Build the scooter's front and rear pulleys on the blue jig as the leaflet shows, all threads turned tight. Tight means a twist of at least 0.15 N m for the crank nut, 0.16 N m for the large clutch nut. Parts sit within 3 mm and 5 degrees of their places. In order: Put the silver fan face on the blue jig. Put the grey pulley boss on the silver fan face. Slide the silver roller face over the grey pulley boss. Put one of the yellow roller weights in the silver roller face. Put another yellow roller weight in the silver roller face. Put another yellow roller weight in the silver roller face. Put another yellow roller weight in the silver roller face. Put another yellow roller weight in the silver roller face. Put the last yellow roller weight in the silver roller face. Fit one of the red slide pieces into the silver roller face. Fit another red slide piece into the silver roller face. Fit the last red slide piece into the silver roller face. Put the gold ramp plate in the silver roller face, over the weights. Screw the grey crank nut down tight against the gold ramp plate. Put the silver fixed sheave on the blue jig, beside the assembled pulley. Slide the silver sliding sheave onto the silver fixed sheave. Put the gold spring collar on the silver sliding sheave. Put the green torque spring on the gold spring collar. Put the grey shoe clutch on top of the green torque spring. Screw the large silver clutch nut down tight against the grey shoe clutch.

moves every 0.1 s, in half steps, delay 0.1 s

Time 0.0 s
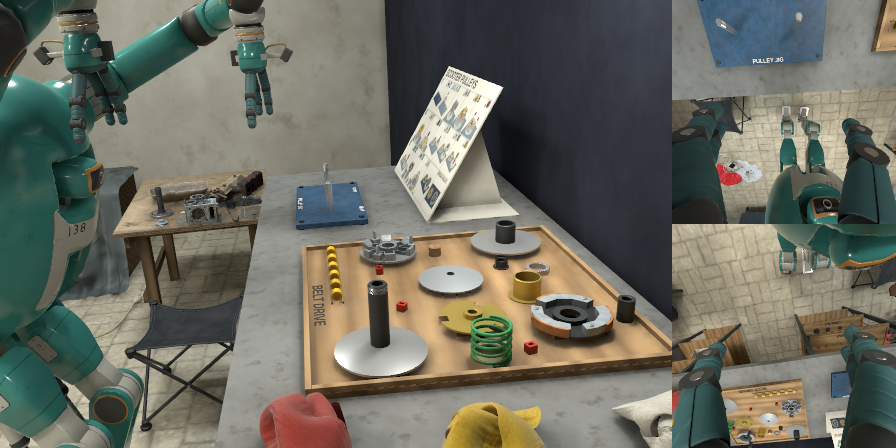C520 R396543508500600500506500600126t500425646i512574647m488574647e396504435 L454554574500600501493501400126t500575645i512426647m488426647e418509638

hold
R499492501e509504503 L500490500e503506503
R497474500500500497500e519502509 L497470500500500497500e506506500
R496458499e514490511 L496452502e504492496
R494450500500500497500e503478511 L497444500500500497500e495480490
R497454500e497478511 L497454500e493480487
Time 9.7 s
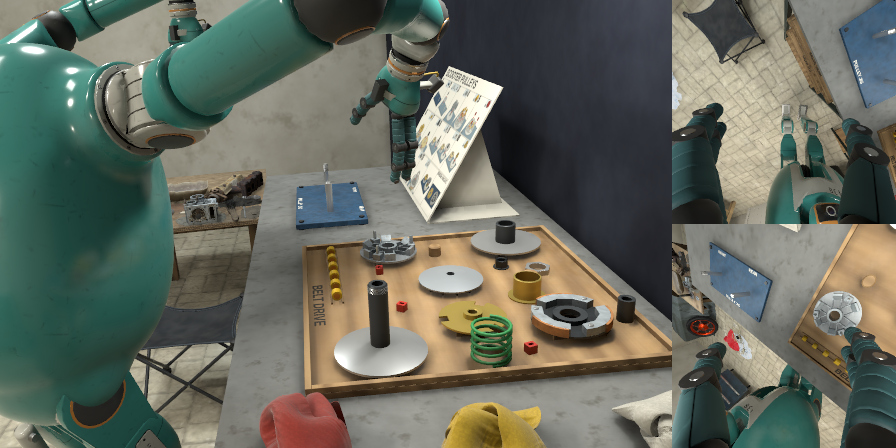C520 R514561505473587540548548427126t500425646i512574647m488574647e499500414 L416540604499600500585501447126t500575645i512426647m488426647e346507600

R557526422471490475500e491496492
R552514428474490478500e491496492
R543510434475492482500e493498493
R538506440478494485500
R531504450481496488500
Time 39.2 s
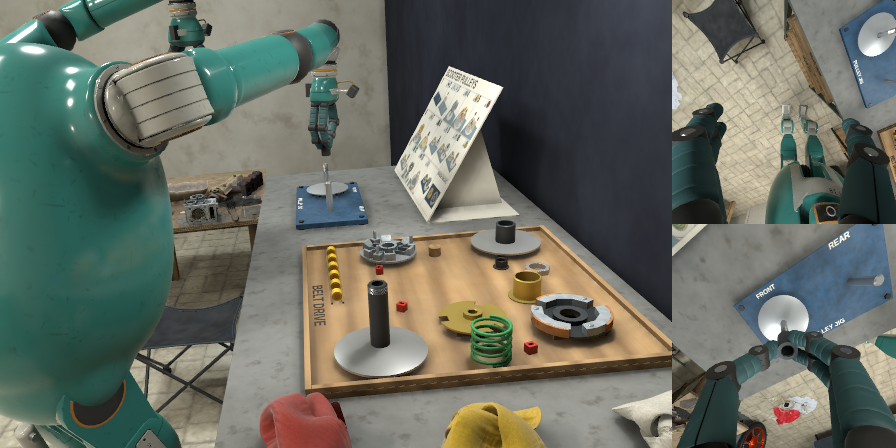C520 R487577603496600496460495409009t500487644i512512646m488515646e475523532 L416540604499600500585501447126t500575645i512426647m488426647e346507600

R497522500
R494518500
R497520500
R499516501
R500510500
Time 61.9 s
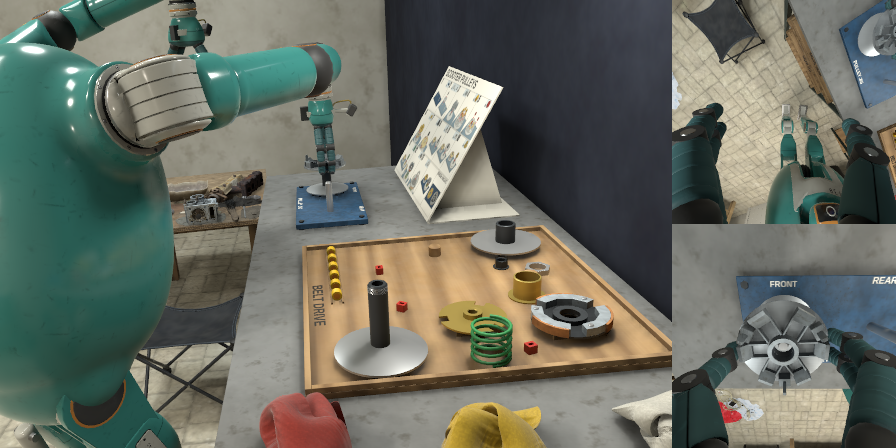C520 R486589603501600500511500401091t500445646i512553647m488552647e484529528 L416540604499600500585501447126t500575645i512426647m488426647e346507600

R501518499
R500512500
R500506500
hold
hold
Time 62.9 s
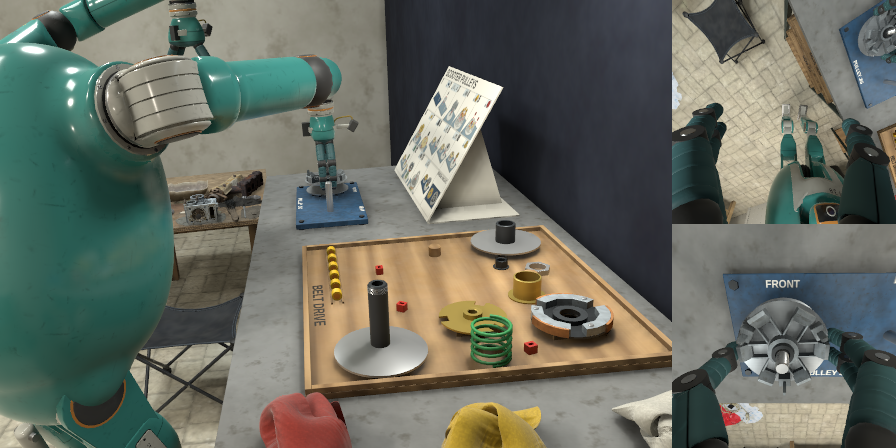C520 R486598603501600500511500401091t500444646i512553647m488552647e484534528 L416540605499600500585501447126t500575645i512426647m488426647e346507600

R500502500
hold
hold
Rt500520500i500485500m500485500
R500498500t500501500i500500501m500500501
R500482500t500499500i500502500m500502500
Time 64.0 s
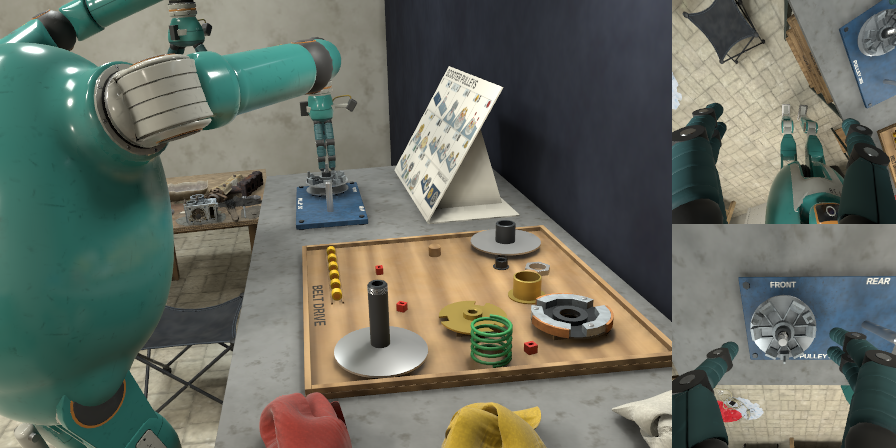C520 R486584603501600500511500401106t500437646i512560647m488560647e484527528 L416540604499600500585501447126t500575645i512426647m488426647e346507600

R500468500
Rt500501500
R500500500i500501500
hold
B500500499
B503504492
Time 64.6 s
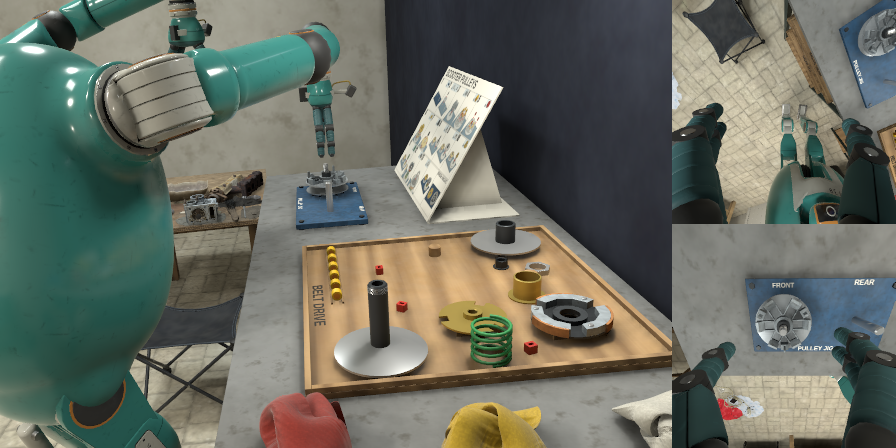C520 R486578603501600500510500401110t500436646i512563647m488563647e484523528 L416540604499600500585501447126t500575645i512426647m488426647e346507600

B508512479
B514519465
B519525454
B522529447
B523530445
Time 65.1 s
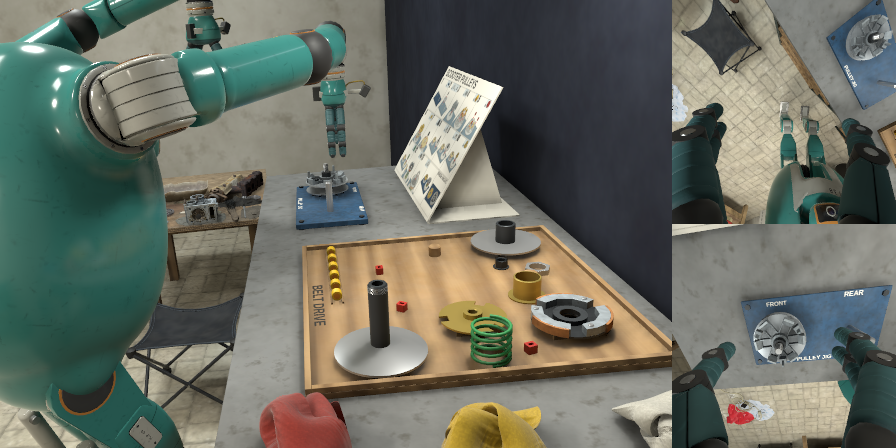C520 R495578600501600500499500400110t500436646i512563647m488563647e484523526 L426540610499600500578501437126t500575645i512426647m488426647e354507611

B521528447
B518524453
B514518464
B509511478
B503504491
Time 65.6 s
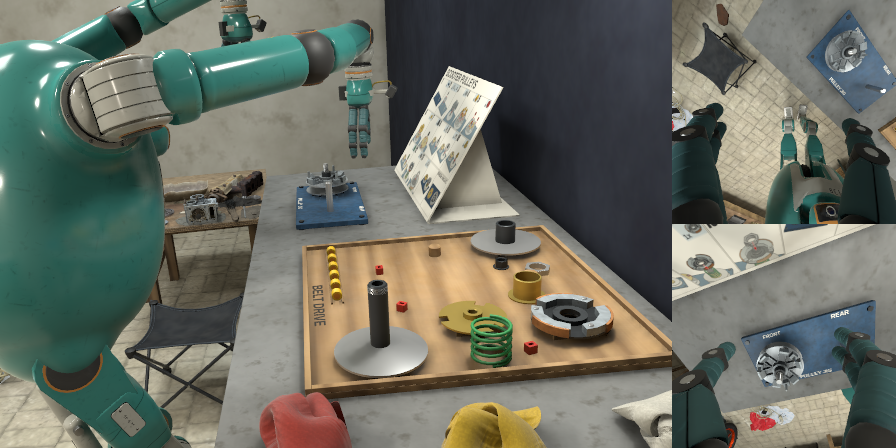C520 R509578595501600500481500402110t500436646i512563647m488563647e485523524 L443540617499600500566501425126t500575645i512426647m488426647e373507632

hold
hold
hold
hold
hold
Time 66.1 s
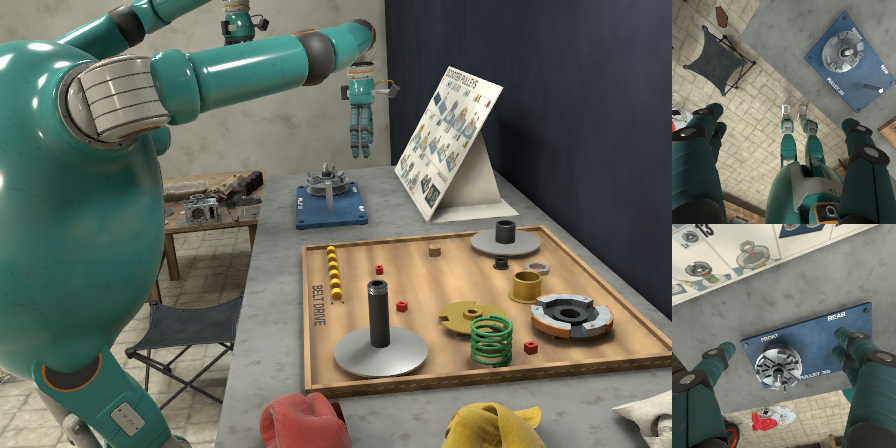C520 R510578594501600500481500402110t500436646i512563647m488563647e485523523 L443540617499600500565501424126t500575645i512426647m488426647e375507633

hold
hold
Rt500510500i500505501m500490500
Rt500524503i500513497m500476502
Rt500530503i500521492m500476502
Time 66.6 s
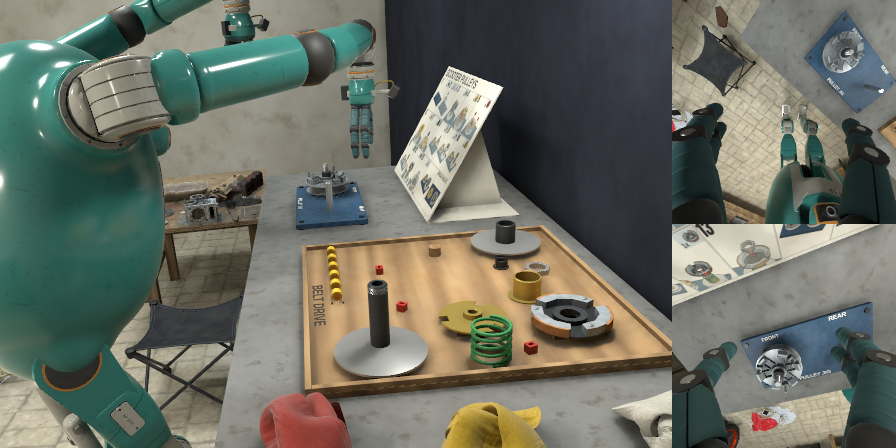C520 R510578594501600500481500402104t500441646i512566647m488558647e485523523 L443540617499600500565501424126t500575645i512426647m488426647e375507633

Rt500530500i500523489m500478500
Rt500529497i500520490m500480499
Rt500521496i500514492m500481498
Rt500512498i500510494m500483499
Rt500504499i500509494
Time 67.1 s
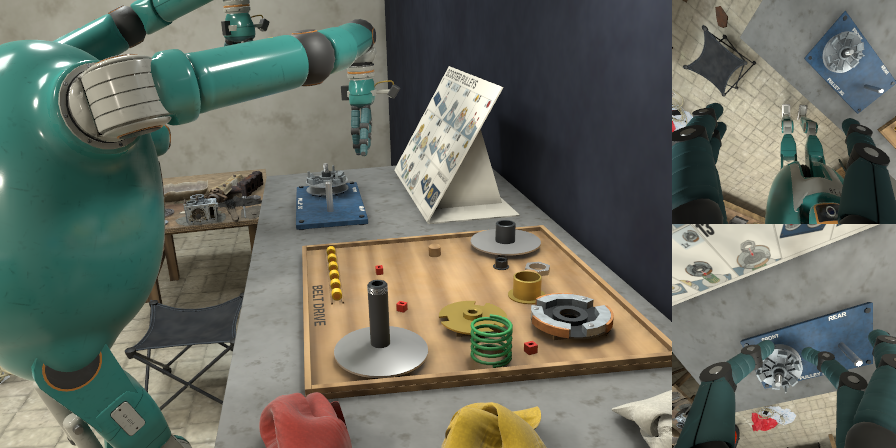C520 R510578594501600500481500402060t500482645i512594635m488525647e485523523 L443540617499600500565501424126t500575645i512426647m488426647e375507633

Rt500501500i500507495
Ri500505496
hold
Ri500502498
R500502497
R495504479500494500500
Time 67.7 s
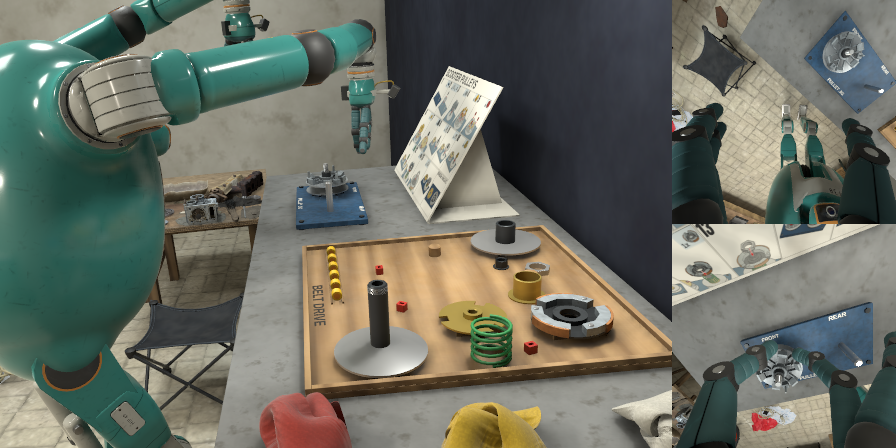C520 R510578594501600500481500402058t500484645i512603628m488517647e485523523 L443540617499600500565501424126t500575645i512426647m488426647e375507633

R490508455500486500500
R485514428500480500500
R479518409499474501500
R476518400499472501500
R477518402500472503500
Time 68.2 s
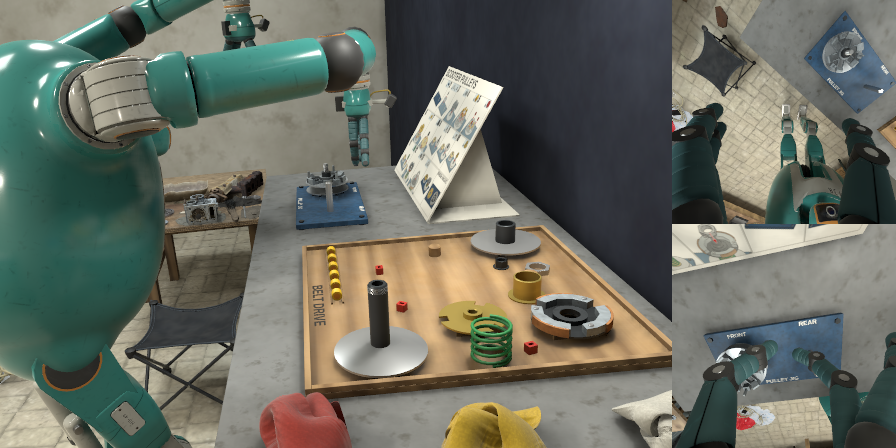C520 R506582577501600499498500400058t500484645i512603628m488517647e497524505 L443540617499600500565501424126t500575645i512426647m488426647e375507633

R477520402500472503500
R479520400499470501500
R480520402499470501500
R477520402499472501500
R477518402499472501500
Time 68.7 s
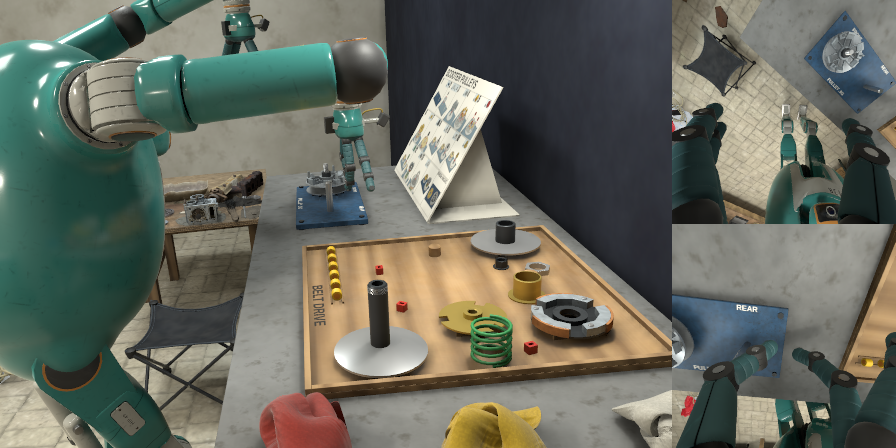C520 R500587549501600500525500403058t500484645i512603628m488517647e504525477 L443540617499600500565501424126t500575645i512426647m488426647e375507633

R479516400499472501500
R479514400499472501500
R479514403499472501500
R479514406500472500500
R481518410500474500500
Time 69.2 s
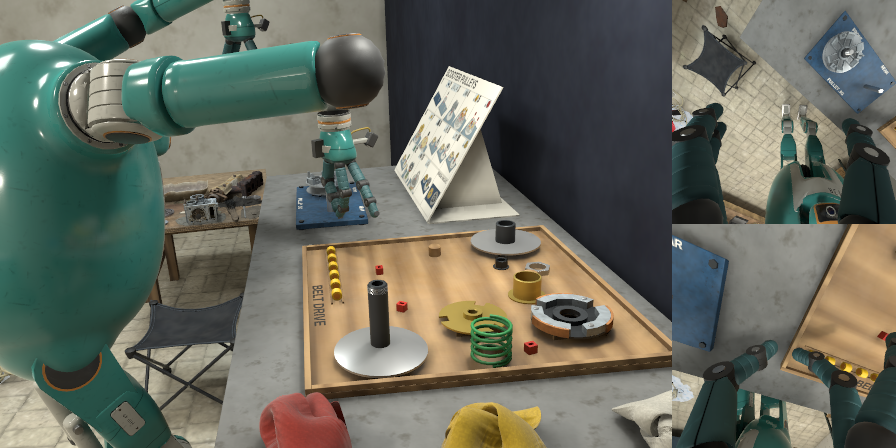C520 R494592522500600500550500413058t500484645i512603628m488517647e501522450 L443540617499600500565501424126t500575645i512426647m488426647e375507633

R485524434499480501500
R492528462499486501500
R497526483499492501500
R500518494
R500510500 L500500500
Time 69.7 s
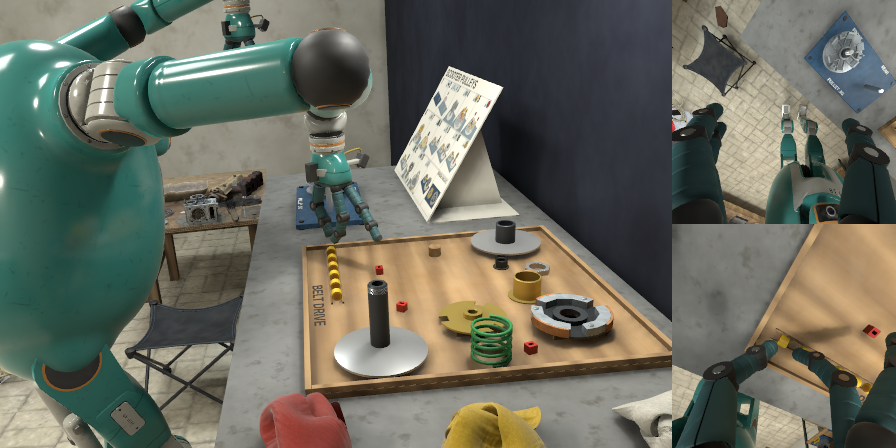C520 R491598509500600500562500422058t500484645i512603628m488517647e496520437 L443540617499600500565501424126t500575645i512426647m488426647e375507633

hold
R500500500
hold
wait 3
R497512503500498500500i500499502
R496522504501496499500
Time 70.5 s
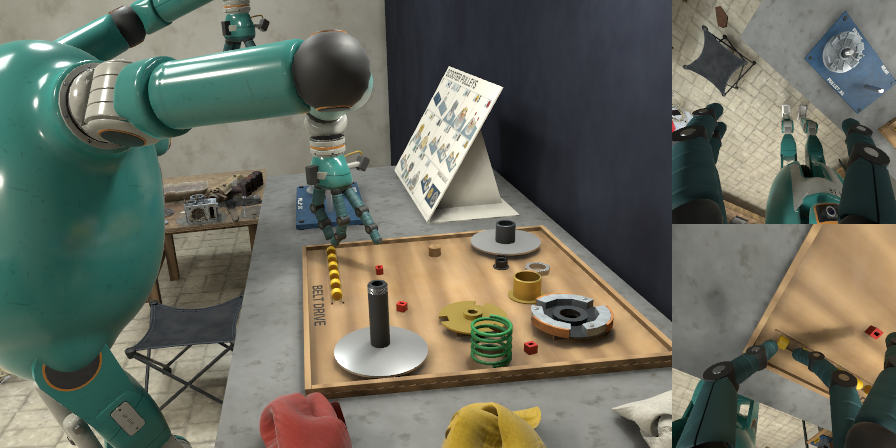C520 R491599509500600500562500422058t500484645i512603628m488517647e496521437 L443540617499600500565501424126t500575645i512426647m488426647e375507633

R497522503i500500501e503504506
R500516500
R501510499i500501499
R500508497
hold
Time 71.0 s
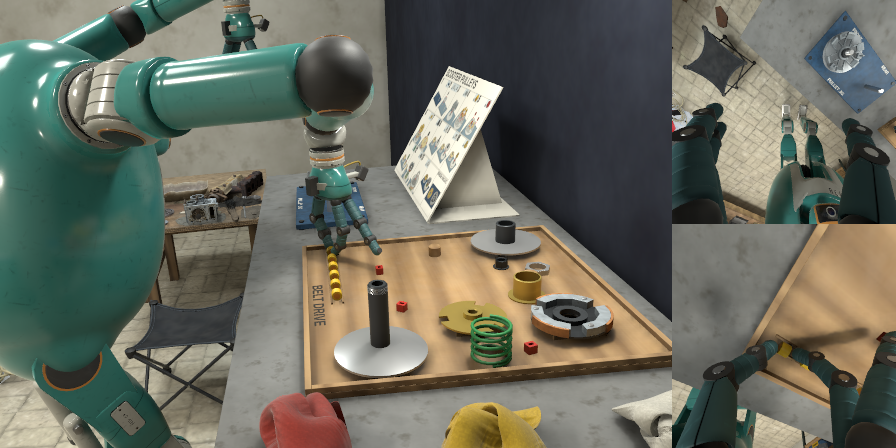C520 R490604509500600500563500423058t500484645i512602629m488517647e496522438 L443540617499600500565501424126t500575645i512426647m488426647e375507633

hold
Rt500503500m500502500
Rt500504500m500495499
Rt500504499
Rt500505499m500495499
Rt500505499m500497499
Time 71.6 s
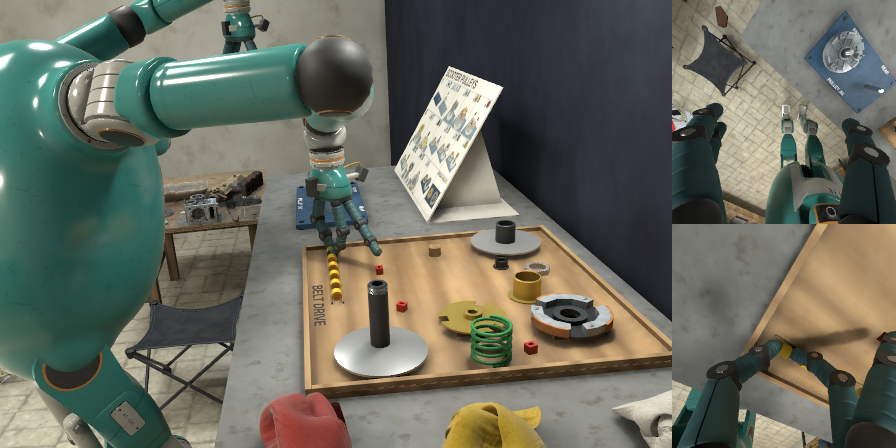C520 R490604509500600500563500423053t500488645i512603629m488514646e496522438 L443540617499600500565501424126t500575645i512426647m488426647e375507633

hold
Rt500503499
hold
hold
R500478500
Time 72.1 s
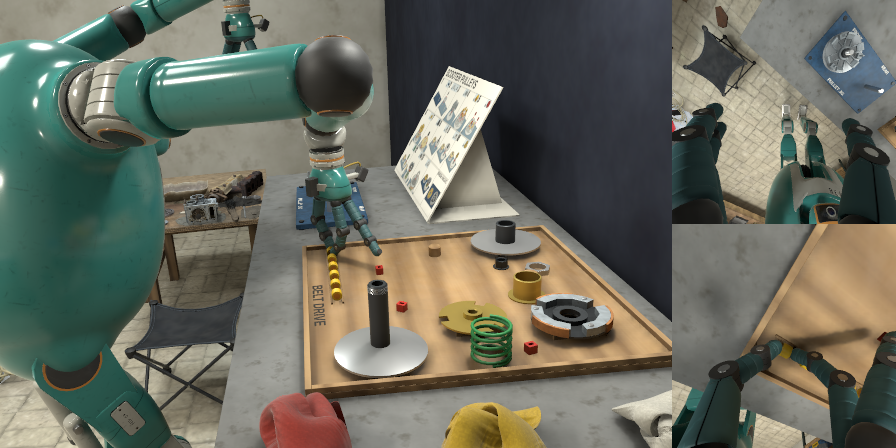C520 R490604509500600500563500423052t500489645i512603629m488514646e496522438 L443540617499600500565501424126t500575645i512426647m488426647e375507633

R500456506500498500500
R502450527499494499500
R501456551497490500500
R501466578499486501500
R501476595499484501500
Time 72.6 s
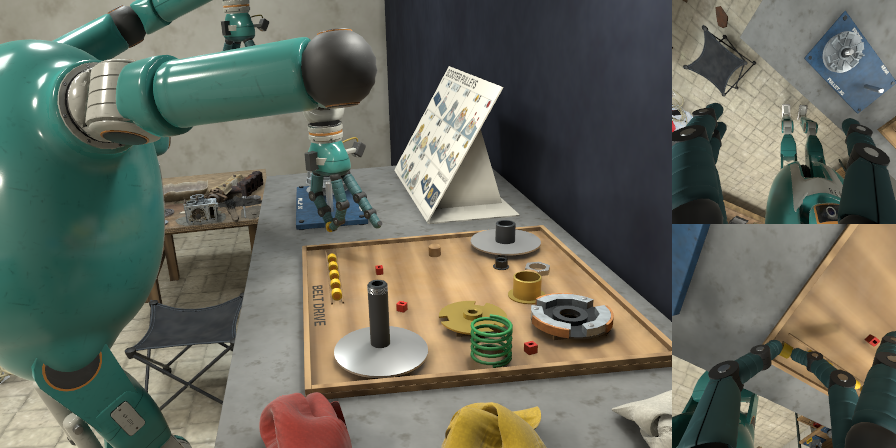C520 R491593517501600499568499426052t500489645i512603629m488514646e498521442 L443540617499600500565501424126t500575645i512426647m488426647e375507633

R501480603497482500500
R500478605499484499500e517508607
R500478602499484499500
R500476599499484499500
R500476599499484499500
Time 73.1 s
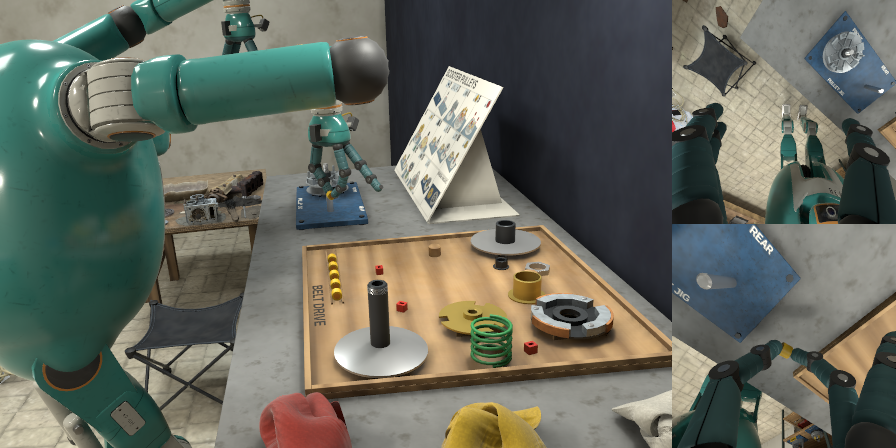C520 R491587545501600497579498438052t500489645i512603629m488514646e504524470 L443540617499600500565501424126t500575645i512426647m488426647e375507633

R500474602500484500500
R500478602500484500500
R500482602499484499500
R500486602500484497500
R500490602500484497500
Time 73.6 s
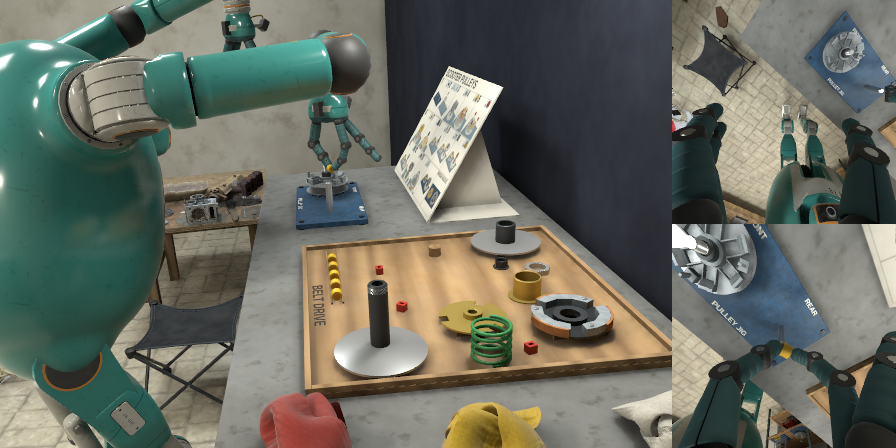C520 R491581573501600495587497451052t500489645i512603629m488514646e499524499 L443540617499600500565501424126t500575645i512426647m488426647e375507633

R503490602500484497500
R501490600500484497500
R502496585499486499500
R503500569500488500500
R504502559501490499500
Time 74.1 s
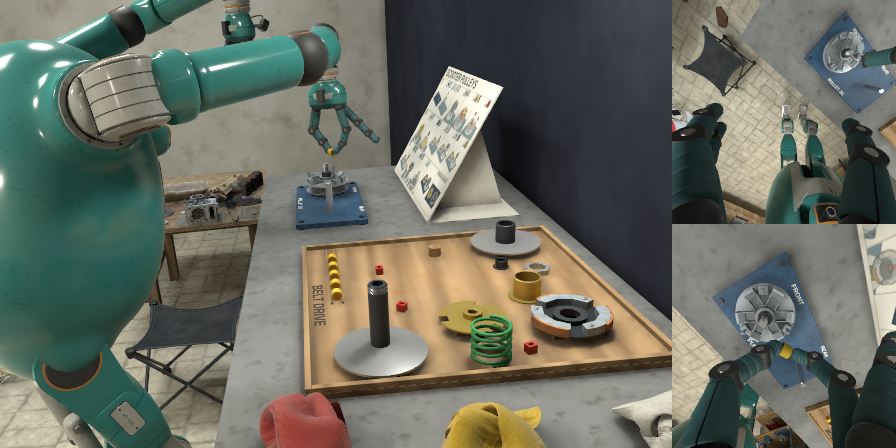C520 R491579599502600493594495465052t500489645i512603629m488514646e483523526 L443540617499600500565501424126t500575645i512426647m488426647e375507633

R504518545501492496500
R502540530500494497500
R503550517
R502548507
R501536501
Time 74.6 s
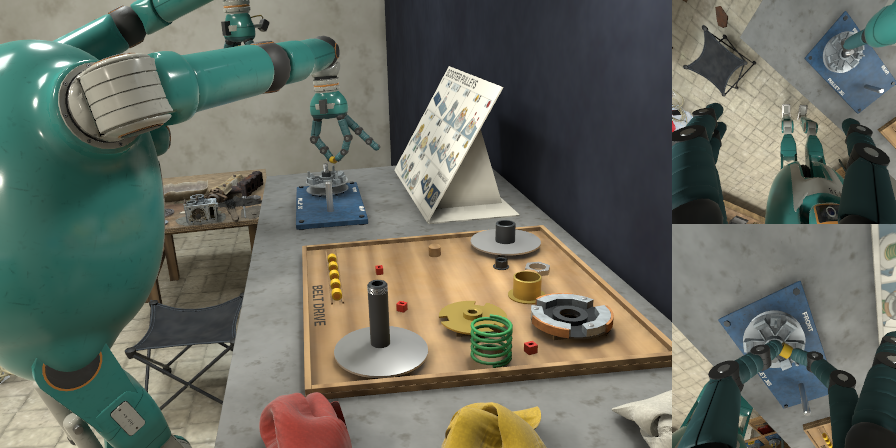C520 R491587608503600494595495471052t500489645i512603629m488514646e465527541 L443540617499600500565501424126t500575645i512426647m488426647e375507633

R501524499
R503512500501500499500
hold
hold
hold
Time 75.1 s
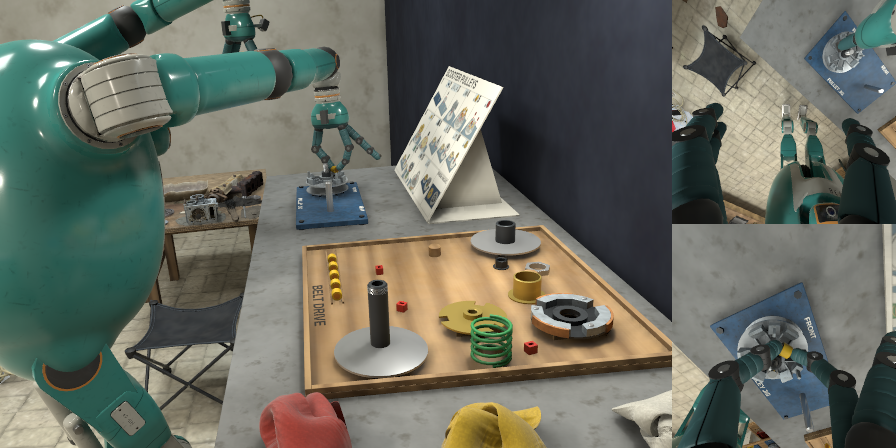C520 R491592608504600494595494471052t500489645i512603629m488514646e465531541 L443540617499600500565501424126t500575645i512426647m488426647e375507633

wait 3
R499506504497498500500
R499512501494496497500e423510540
R494514497e460510520
R497514497e506508497
Re515502492
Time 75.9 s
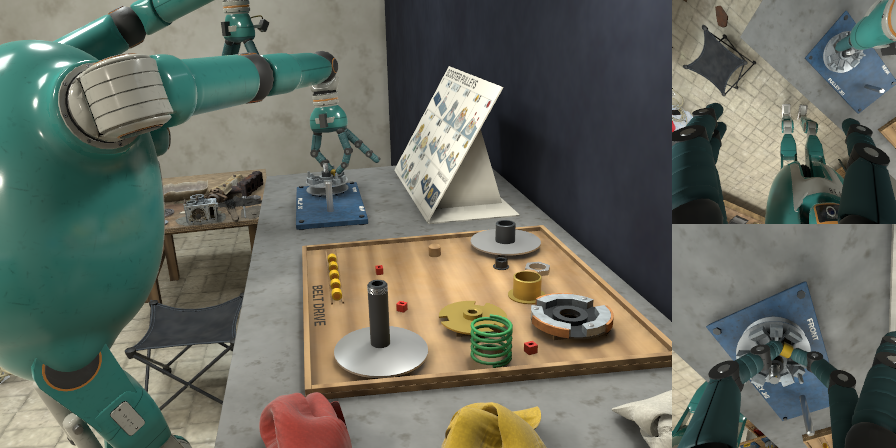C520 R491594609505600492596492472052t500490645i512603629m488514646e456532546 L443540617499600500565501424126t500575645i512426647m488426647e375507633

hold
hold
hold
hold
hold
Rt500494502m500502500
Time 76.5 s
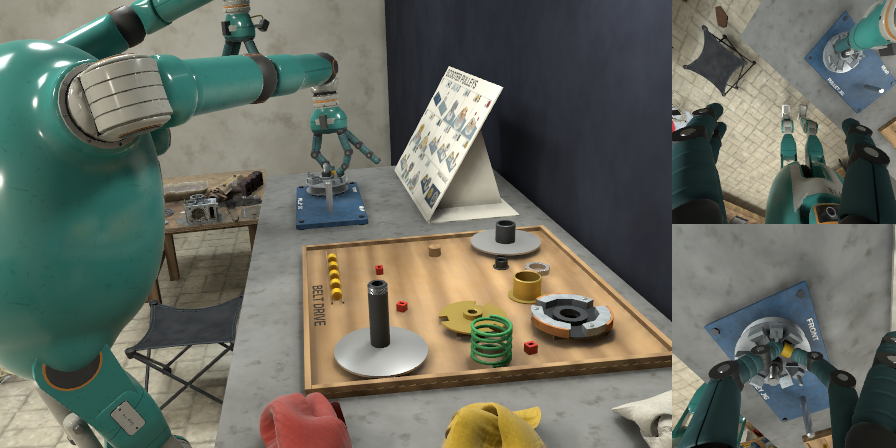C520 R491595608505600492596493472051t500490644i512603629m488515646e458532545 L443540617499600500565501424126t500575645i512426647m488426647e375507633

hold
Rt500493502
Rt500493502m500502499
hold
Rt500493502m500503500
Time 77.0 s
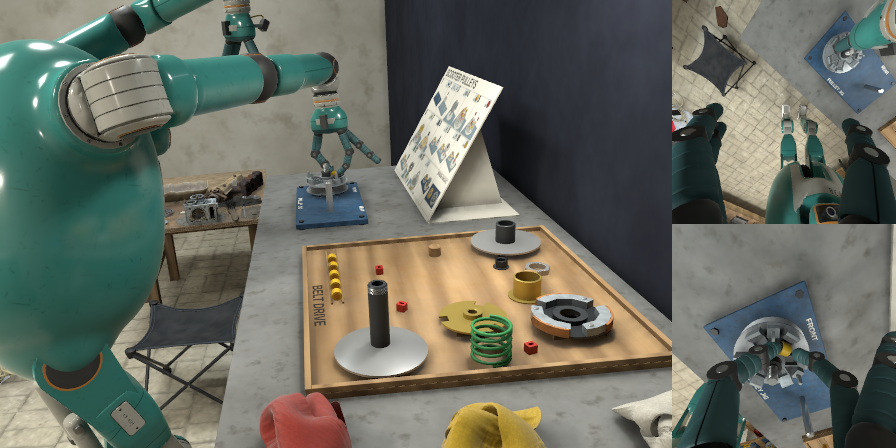C520 R491595608505600492596493472055t500488645i512603629m488517646e458532545 L443540617499600500565501424126t500575645i512426647m488426647e375507633

Rt500493502m500504500
Rm500503501
hold
Rt500495502
hold
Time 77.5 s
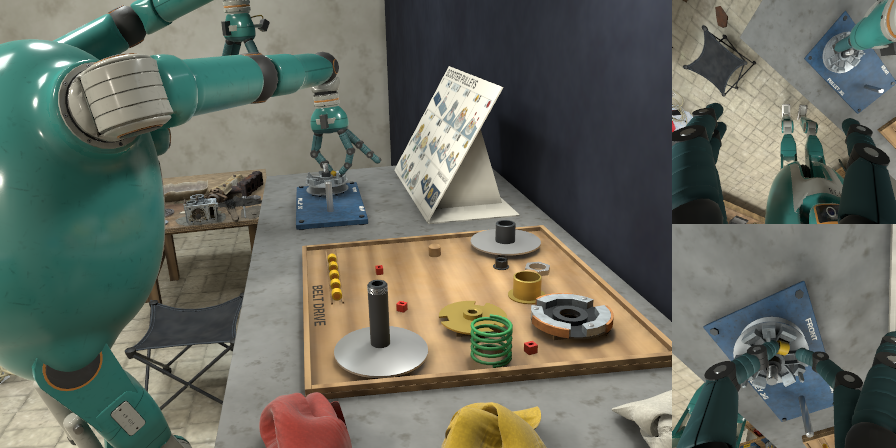C520 R491595608505600492596492472059t500486645i512603629m488521646e458532545 L443540617499600500565501424126t500575645i512426647m488426647e375507633

hold
R497480503i500501499
R497454503e511476497
R500434497500504500500e538464483
R501434487501506501500
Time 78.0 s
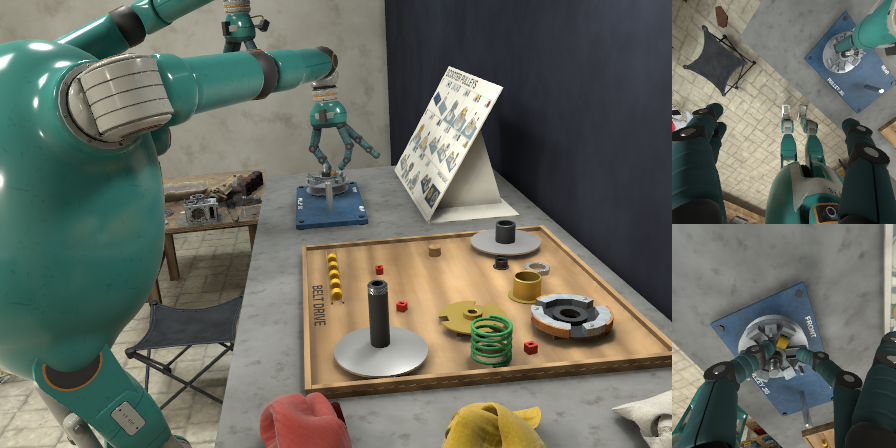C520 R491590609505600492596493472063t500482647i512602629m488521647e459530544 L443540617499600500565501424126t500575645i512426647m488426647e375507633

R502456472501508501500
R500486459500508503500
R500500453500506503500
R499498449501506501500
R498502429501510501500
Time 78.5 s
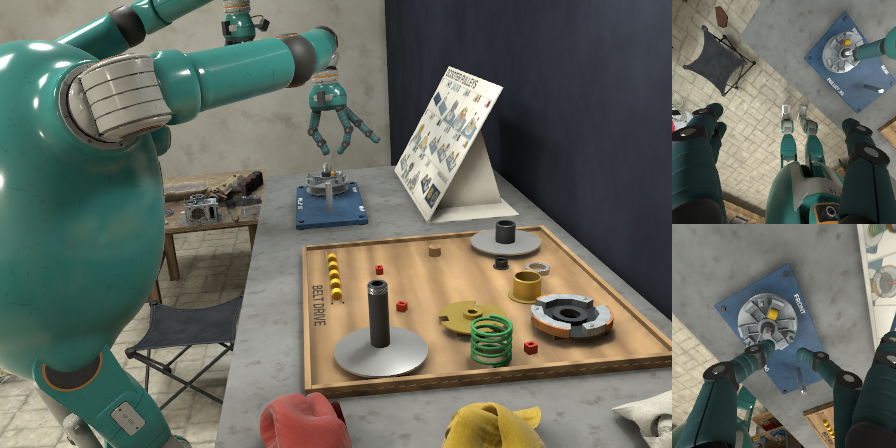C520 R491580600504600492594493466063t500481647i512602630m488521647e479524531 L443540617499600500565501424126t500575645i512426647m488426647e375507633

R499508411501512501500
R500510398500514503500
R498510394500516503500
R498510394501516501500
R498512394503514503500
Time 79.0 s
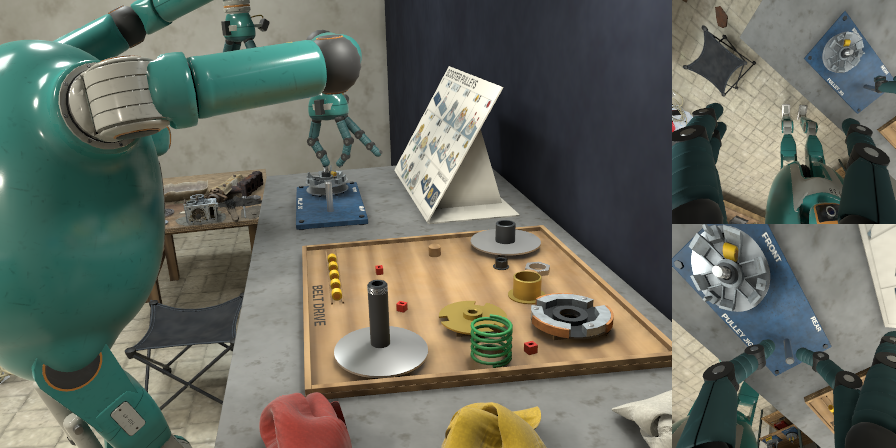C520 R491582576503600494589494454063t500481647i512602630m488521647e497525505 L443540617499600500565501424126t500575645i512426647m488426647e375507633

R498514394502514504500
R500518392500514503500
R500520395501516501500
R500522395501516501500
R500520395501514501500
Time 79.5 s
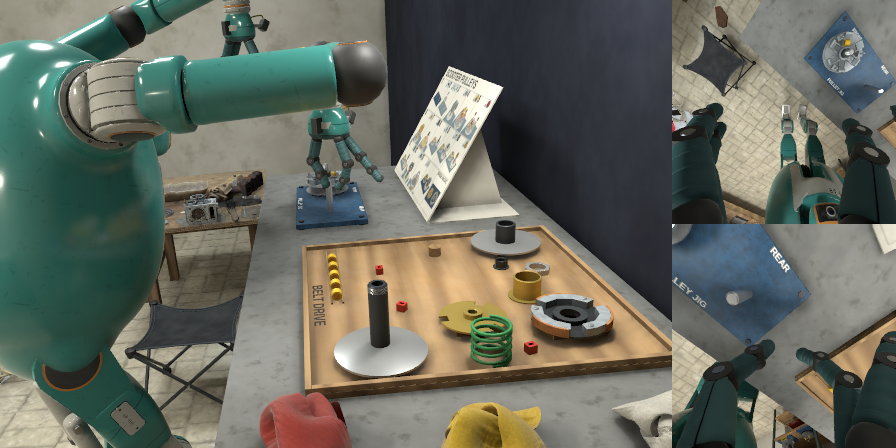C520 R491586546501600496581497442063t500481647i512602630m488521647e504526474 L443540617499600500565501424126t500575645i512426647m488426647e375507633

R501518394501514501500
R500516395501516501500e477474393
R500514395501516501500
R500514398501514501500
R500518407501514501500
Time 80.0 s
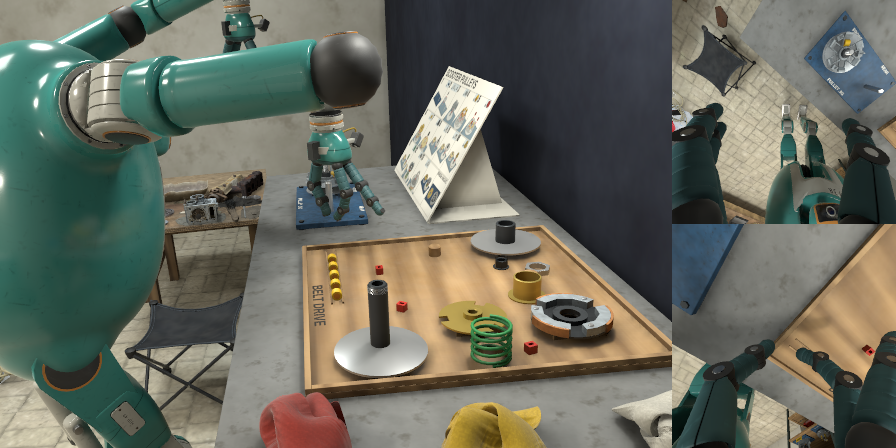C520 R491591517500600499572499430063t500481647i512602630m488521647e499521444 L443540617499600500565501424126t500575645i512426647m488426647e375507633

R501526429500510500500
R500530456500508500500
R501526482
R500520494
R500510500
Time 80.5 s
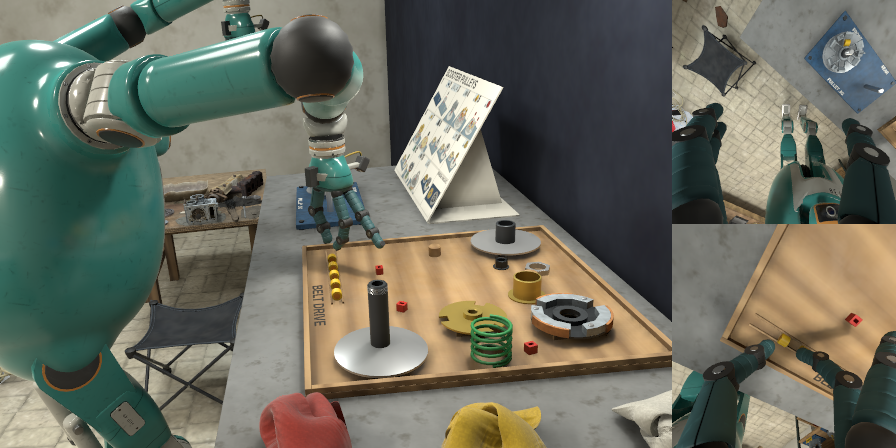C520 R491598501500600500565500424063t500481647i512602630m488521647e491516429 L443540617499600500565501424126t500575645i512426647m488426647e375507633

hold
hold
Rt500500499m500495500
Rt500502499
Rt500503498
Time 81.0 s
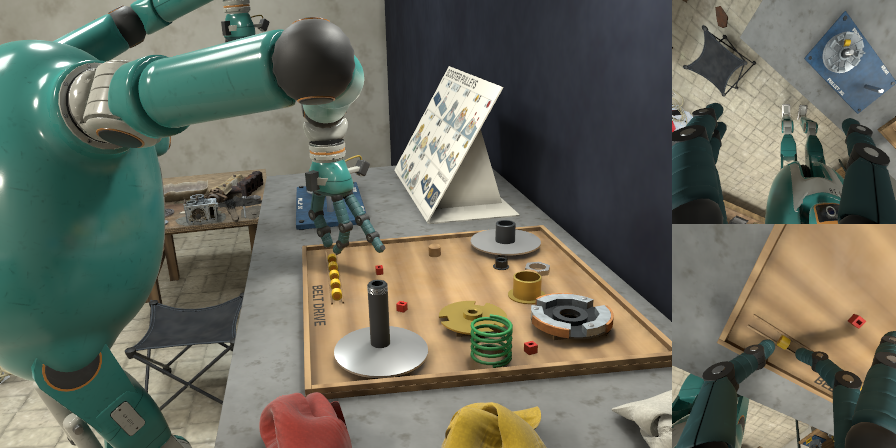C520 R491599500500600500565500424062t500481647i512602630m488519647e491517429 L443540617499600500565501424126t500575645i512426647m488426647e375507633

hold
hold
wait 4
R500512500500504500500
R499522501500508500500
R499522501500506500500
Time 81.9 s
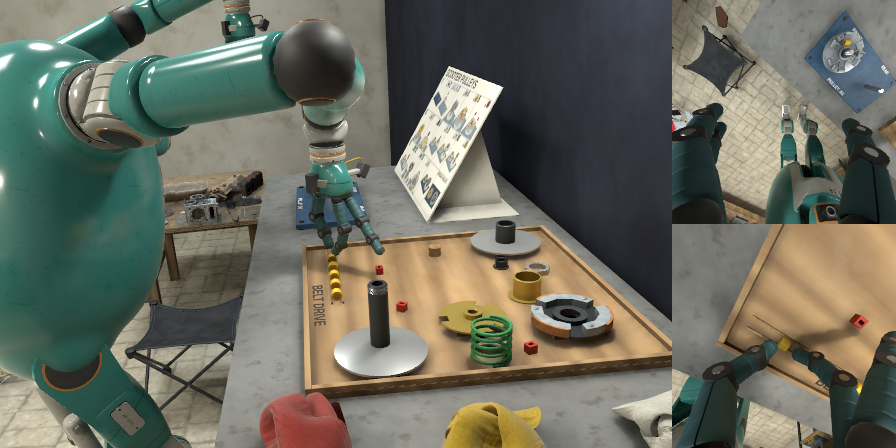C520 R491601501500600500564500423058t500484645i512602630m488516647e491517429 L443540617499600500565501424126t500575645i512426647m488426647e375507633

R500516500
R501512499
R501508499
hold
hold
Rt500502501m500498500
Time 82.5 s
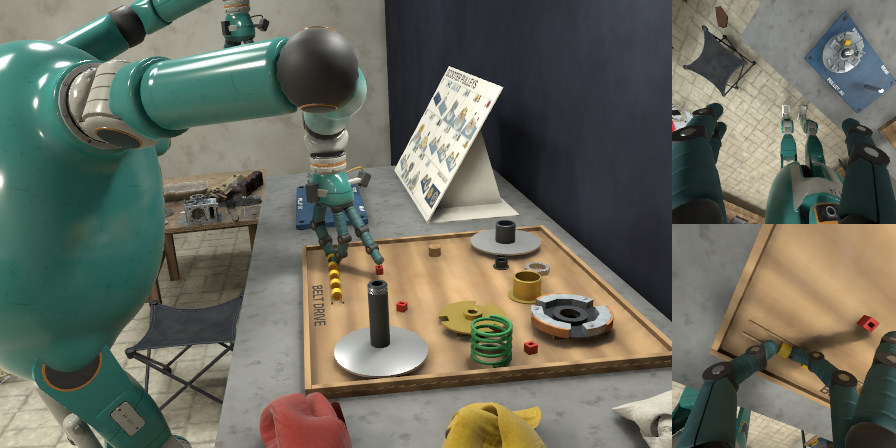C520 R491604501500600500562500422058t500484645i512602630m488516646e492519430 L443540617499600500565501424126t500575645i512426647m488426647e375507633

Rm500496499
hold
Rt500502500
hold
hold
Rm500498499
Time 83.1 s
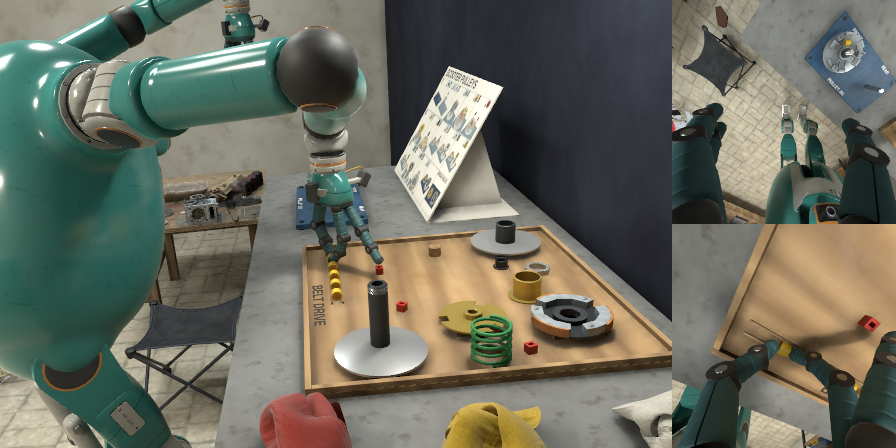C520 R491604501500600500562500422055t500486646i512602630m488513646e492519430 L443540617499600500565501424126t500575645i512426647m488426647e375507633

hold
Rm500497499
hold
hold
R503480497499502499500
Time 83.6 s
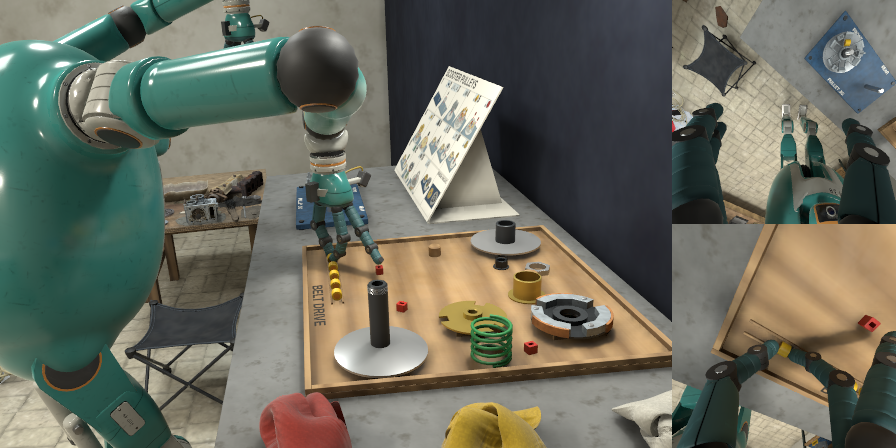C520 R491604501500600500562500422054t500486646i512602630m488512645e492519430 L443540617499600500565501424126t500575645i512426647m488426647e375507633

R501456501499506499500
R499450527500516500500m500497499
R497458552500528500500
R498472572500534500500t500502500e534516563
R497482582500536500500
